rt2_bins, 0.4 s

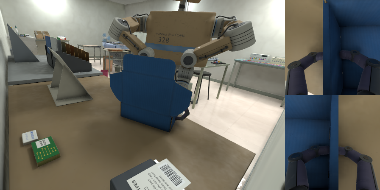R 447 -111 9, 58 -6 -81, -6 -100 4, 4, tips 0 -12 129, 0 9 130. L 454 115 21, 59 -2 -81, -4 -100 0, 21, tips 0 22 130, 0 -16 129. Base. Camera 1021 177 352, -87 -33 -38, -38 92 8

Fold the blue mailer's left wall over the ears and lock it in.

0 127 127 124 126 122 126 255 128 128 128 128 128 128 133 130 133 128 128 126 244 128 127 127 128 129 127 128 128 128
